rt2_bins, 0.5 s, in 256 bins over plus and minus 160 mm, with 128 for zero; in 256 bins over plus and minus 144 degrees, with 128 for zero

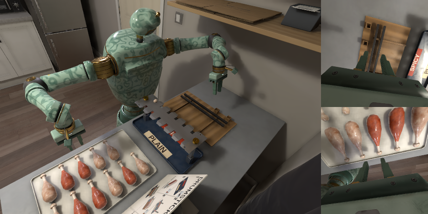R 329 -527 116, -2 0 -100, -2 -100 0, 36. L 545 231 196, 26 -1 -97, -2 -100 0, 36. Base. Camera 865 -545 754, -52 52 -68, 66 75 6

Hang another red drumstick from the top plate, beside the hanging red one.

0 127 115 99 128 127 128 173 128 128 128 128 128 128 171 128 128 128
